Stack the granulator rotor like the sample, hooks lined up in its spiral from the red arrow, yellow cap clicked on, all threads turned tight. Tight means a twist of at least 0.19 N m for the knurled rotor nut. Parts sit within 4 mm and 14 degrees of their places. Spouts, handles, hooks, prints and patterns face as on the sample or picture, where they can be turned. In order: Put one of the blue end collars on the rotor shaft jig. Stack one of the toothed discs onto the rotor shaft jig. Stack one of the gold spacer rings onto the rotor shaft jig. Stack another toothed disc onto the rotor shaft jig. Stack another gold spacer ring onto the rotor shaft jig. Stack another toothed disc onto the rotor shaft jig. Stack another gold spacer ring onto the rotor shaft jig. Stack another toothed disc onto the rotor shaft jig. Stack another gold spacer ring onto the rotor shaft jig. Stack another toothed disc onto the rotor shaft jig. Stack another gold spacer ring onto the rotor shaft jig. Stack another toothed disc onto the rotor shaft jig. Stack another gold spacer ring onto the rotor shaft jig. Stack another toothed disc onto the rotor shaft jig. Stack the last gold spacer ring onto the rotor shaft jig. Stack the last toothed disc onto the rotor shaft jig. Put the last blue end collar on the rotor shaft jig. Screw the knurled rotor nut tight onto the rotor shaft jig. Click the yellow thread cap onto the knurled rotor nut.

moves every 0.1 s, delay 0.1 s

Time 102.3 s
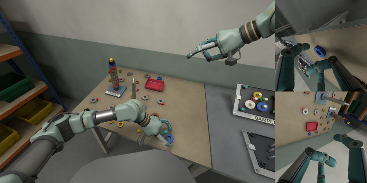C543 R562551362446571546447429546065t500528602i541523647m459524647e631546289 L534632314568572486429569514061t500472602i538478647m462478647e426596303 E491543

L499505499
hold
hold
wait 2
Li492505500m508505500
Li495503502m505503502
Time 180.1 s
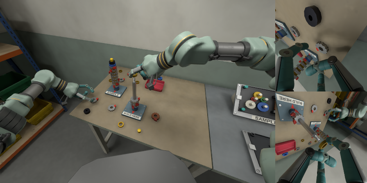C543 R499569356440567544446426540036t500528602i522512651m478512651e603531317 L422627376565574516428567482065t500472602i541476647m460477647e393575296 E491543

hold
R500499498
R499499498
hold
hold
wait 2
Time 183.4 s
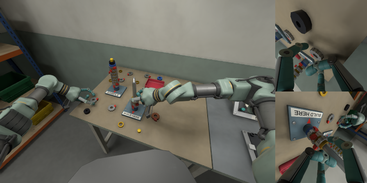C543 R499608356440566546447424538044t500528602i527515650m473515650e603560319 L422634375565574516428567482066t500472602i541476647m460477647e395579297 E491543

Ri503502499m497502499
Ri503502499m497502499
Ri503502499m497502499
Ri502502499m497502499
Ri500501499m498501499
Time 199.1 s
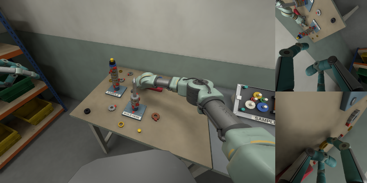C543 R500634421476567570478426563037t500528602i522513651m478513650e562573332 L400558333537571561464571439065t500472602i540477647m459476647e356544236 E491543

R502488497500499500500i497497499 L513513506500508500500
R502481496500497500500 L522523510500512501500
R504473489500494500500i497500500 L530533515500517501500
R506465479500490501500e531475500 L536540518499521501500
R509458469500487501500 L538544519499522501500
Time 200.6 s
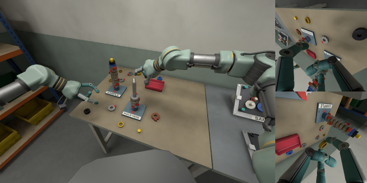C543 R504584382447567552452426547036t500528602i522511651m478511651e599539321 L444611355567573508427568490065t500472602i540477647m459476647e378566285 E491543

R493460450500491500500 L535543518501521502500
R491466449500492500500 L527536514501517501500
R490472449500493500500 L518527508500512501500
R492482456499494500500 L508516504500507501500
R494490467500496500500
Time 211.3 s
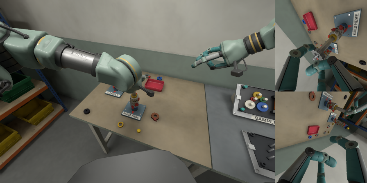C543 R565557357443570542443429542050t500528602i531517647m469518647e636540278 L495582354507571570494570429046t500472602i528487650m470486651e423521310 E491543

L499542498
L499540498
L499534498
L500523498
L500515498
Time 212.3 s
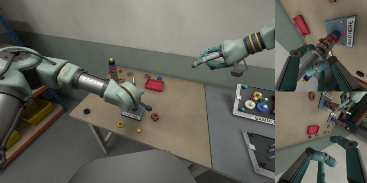C543 R565557357443570542443429542050t500528602i531517647m469518647e636540277 L495601354507571570494570429046t500472602i528487650m470486651e424536314 E491543

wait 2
Li510494500m490494500
hold
Li510494500m489494500
Li506496498m495496498
Li502497498m499498498
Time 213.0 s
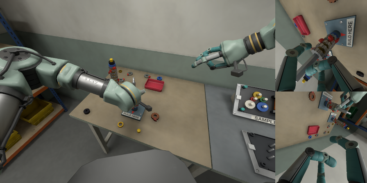C543 R565557357443570542443429542050t500528602i531517647m469518647e636540278 L495601354507571570494570429061t500472602i538481650m460480651e424535314 E491543

Li500498498m501498498
Li499499498m502500498
Lm502500498
hold
hold
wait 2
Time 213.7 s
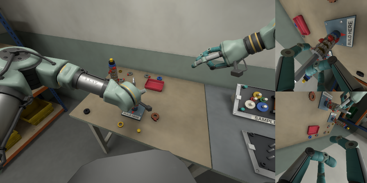C543 R565557357443570542443429542050t500528602i531517647m469518647e636540278 L495601354507571570494570429061t500472602i538479647m463479647e424535314 E491543

hold
hold
L499499499
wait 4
L498495494
L497489489
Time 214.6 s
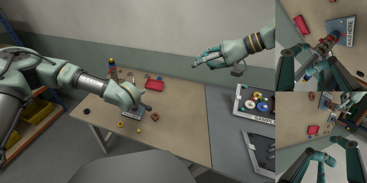C543 R565557357443570542443429542050t500528602i531517647m469518647e636540278 L495601354507571570494570429061t500472602i538479647m463479647e424535314 E491543

L495479480
L489471475500501500500
L474468475500502500500
L458468479500504500500
L446471485500504500500
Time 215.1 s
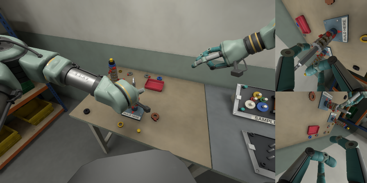C543 R565557357443570542443429542050t500528602i531517647m469518647e636540278 L489591345508571570493570429061t500472602i538479647m463479647e415525309 E491543

L441474488500505500500
L440476491500505500500
L440476492500505500500
L440477493500504500500
L440477493500504500500
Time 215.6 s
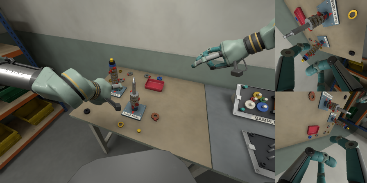C543 R565557357443570542443429542050t500528602i531517647m469518647e637540278 L464580341514571569488570430061t500472602i538479647m463479647e385524289 E491543

L439478494501505501500
L439478495501505501500
L438478495501505500500
L438478495500505500500
L438479495500505500500
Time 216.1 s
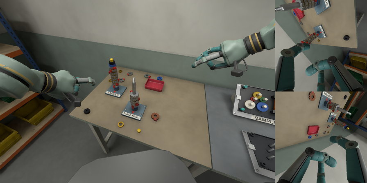C543 R565557357443570542443429542050t500528602i531517647m469518647e637540278 L437571339519571568483571431061t500472602i538479647m463479647e364531261 E491543

L439479495500505501500
L439479496501505501500
L440479496501505501500
L443480496500504501500
L448482496500504501500
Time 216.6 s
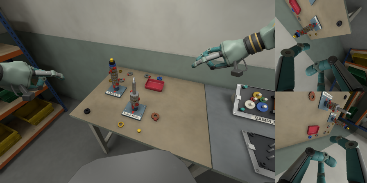C543 R565557357443570542443429542050t500528602i531517647m469518647e637540278 L411562337523570567478571433061t500472602i538479647m463479647e356538241 E491543

L460486496500503501500
L473490497
L486494498500501500500
hold
hold
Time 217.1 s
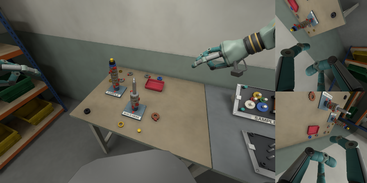C543 R565557357443570542443429542050t500528602i531517647m469518647e637540278 L397558336526571566475571434061t500472602i538479647m463479647e356539236 E491543

hold
hold
hold
L501499499
L502499499
hold
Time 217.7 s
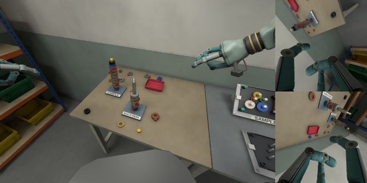C543 R565557357443570542443429542050t500528602i531517647m469518647e637540278 L397558336526571566475571434061t500472602i538479647m463479647e356539236 E491543

hold
hold
hold
B500501495
B501502487
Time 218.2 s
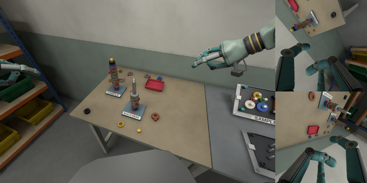C543 R565557357443570542443429542050t500528602i531517647m469518647e637540278 L397558336526571566475571434061t500472602i538479647m463479647e356539236 E491543

B502503477
B503503467
B504504458
B505506450
B505507442
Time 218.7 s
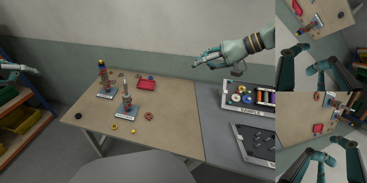C543 R565557357443570542443429542050t500528602i531517647m469518647e637540278 L397558337526571566475571434061t500472602i538479647m463479647e355539236 E491543

B505507435
B506508429
B507509424
B507509420
B507509418
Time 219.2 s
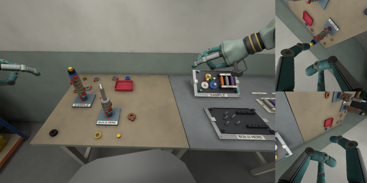C543 R565557357443570542443429542050t500528602i531517647m469518647e637540278 L397558336526571566475571434061t500472602i538479647m463479647e356539237 E491543

B508509416
B508509415
B508509416
B507509418
B507509422
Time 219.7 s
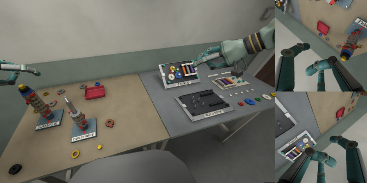C543 R565557357443570542443429542050t500528602i531517647m469518647e637540278 L397558336526571566475571434061t500472602i538479647m463479647e356539236 E491543

B506508426
B506508431
B506507437
B505506444
B504505452
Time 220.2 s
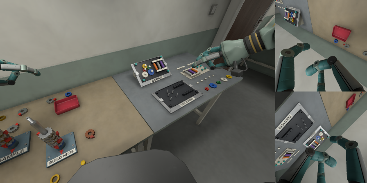C543 R565557357443570542443429542050t500528602i531517647m469518647e637540278 L397558336526571566475571434061t500472602i538479647m463479647e356539236 E491543

B503505461
B503504470
B502502480
B501501489
hold
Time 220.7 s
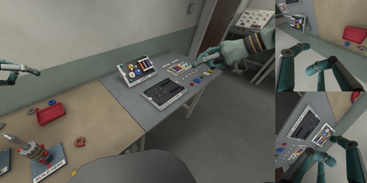C543 R565557357443570542443429542050t500528602i531517647m469518647e637540278 L397558336526571566475571434061t500472602i538479647m463479647e356539236 E491543

hold
hold
hold
hold
hold
hold
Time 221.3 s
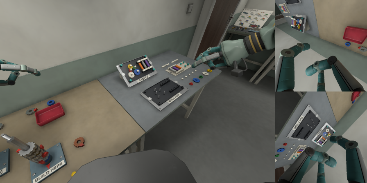C543 R565557357443570542443429542050t500528602i531517647m469518647e637540278 L397558336526571566475571434061t500472602i538479647m463479647e356539236 E491543

hold
E503500
E520501
E549503
E584506
E614508
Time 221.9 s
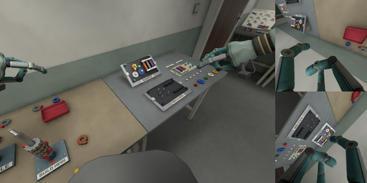C543 R579557350448570548448429548050t500528602i531517647m469518647e641540263 L409558347533571563468571437061t500472602i538479647m463479647e357539252 E497543

E634509
E639510
E629509
E605508
E570505
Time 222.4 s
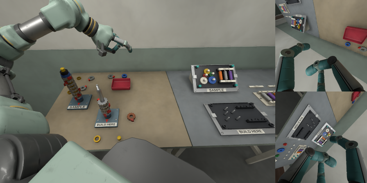C546 R635556275489570570489429570050t500528602i531517647m469518647e631539169 L501557379565571529436571471061t500472602i538479647m463479647e401538337 E536546

hold
hold
hold
hold
hold
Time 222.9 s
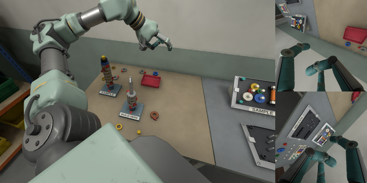C547 R641556250502570571502429570050t500528602i531517647m469518647e617539146 L528557377569571516431571483061t500472602i538479647m463479647e422538354 E546547

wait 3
Le504506503
hold
Le505511504
Le506510504
Le507513505
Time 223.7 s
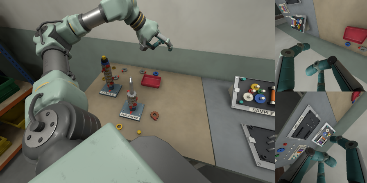C547 R641556250502570571502429570050t500528602i531517647m469518647e617539146 L528557377569571516431571483061t500472602i538479647m463479647e423541355 E546547

Le508512505
hold
Le506511504
Le508513505
hold
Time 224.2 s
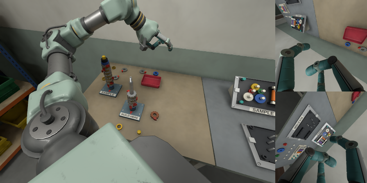C547 R641556250502570571502429570050t500528602i531517647m469518647e617539146 L528556377569571516431571483061t500472602i538479647m463479647e425546356 E546547

hold
hold
hold
hold
L495501504
L491505510
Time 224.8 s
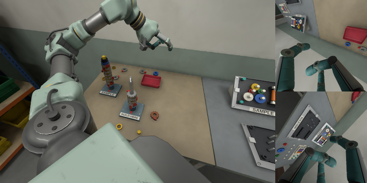C547 R641556250502570571502429570050t500528602i531517647m469518647e617539146 L528557377569571516431571483061t500472602i538479647m463479647e426547356 E546547

L482512521500499500500
L474518531500498500500
L467523540500497500500
L464526544500497500500
L463527545501496500500
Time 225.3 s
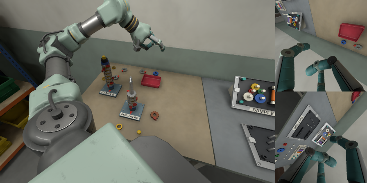C547 R641556250502570571502429570050t500528602i531517647m469518647e617539146 L518564389568571518432571481061t500472602i538479647m463479647e418549352 E546547

L463528545501495499500
L463528545501494499500
L463529545500493499500
L464529544500493500500
L464530543501492500500
